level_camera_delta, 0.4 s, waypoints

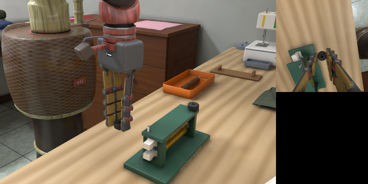R -37 281 529, -1 100 1, -66 -2 75, 25. Camera 383, 0 38 93, 100 -1 0

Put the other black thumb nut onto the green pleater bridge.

R546463487500403499492
